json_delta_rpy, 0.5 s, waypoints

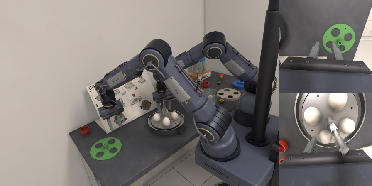R 441 96 77, 0 1 -100, 34 94 1, 54. L 469 412 129, 0 -1 -100, 15 99 -1, 36. Camera -281 753 688, 74 -51 -44, -62 -77 -15

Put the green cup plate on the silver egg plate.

{"right": {"position": {"x": 14.9, "y": -67.1, "z": 51.8}, "rotation": {"roll": -0.1, "pitch": 0.1, "yaw": 0.0}}, "left": {"position": {"x": 37.6, "y": 62.3, "z": -58.9}, "rotation": {"roll": 0.4, "pitch": -0.1, "yaw": -0.5}, "grip": 0.40}}
